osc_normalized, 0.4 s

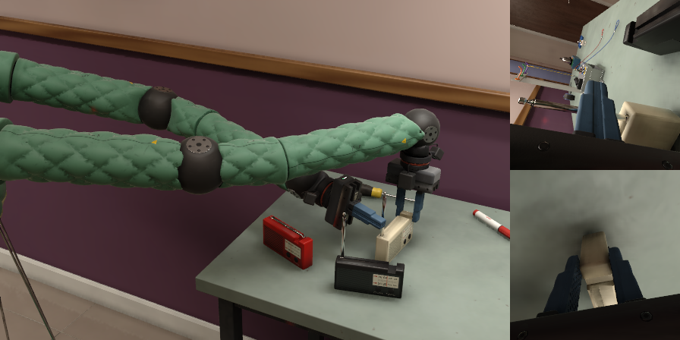R 1080 -413 66, -8 -7 -99, 63 -78 0, 30. L 964 -497 113, 51 -85 -15, -15 9 -99, 0. Camera 377 -1641 886, 24 86 -45, 96 -27 -2

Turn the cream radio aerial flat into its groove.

[-0.001, -0.004, 0.000, 0.000, 0.000, -0.001, 0.64, -0.001, -0.011, 0.004, 0.000, 0.000, -0.001, 1.00]
